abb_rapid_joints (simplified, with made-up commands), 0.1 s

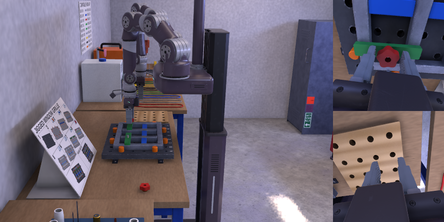R joints 53 47 18 122 0 -8 -54, 224 -411 127, 0 0 -100, 0 -100 0, 35. L joints -50 52 24 105 -126 0 -11, 270 -58 92, 1 0 -100, 11 99 0, 47. Torso joints 877. Base. Camera 161 1751 692, -4 -96 -29, -100 4 2
T_ROB_R: MoveAbsJ [53.5,47.0,18.1,122.4,0.3,-7.7,-54.0], v10, fine, tool0;
T_ROB_R: g_MoveTo 34.7;
T_ROB_L: MoveAbsJ [-49.8,51.5,23.5,105.0,-125.7,0.4,-10.7], v10, fine, tool0;
T_ROB_L: g_MoveTo 47.0;
Set_torso [877.3];
Set_base [0.0,0.0,0.0];

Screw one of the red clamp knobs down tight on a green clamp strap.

T_ROB_L: MoveAbsJ [-50.0,52.6,21.7,105.8,-110.9,0.4,1.7], v80, fine, tool0;
Set_base [-0.1,0.0,0.0];
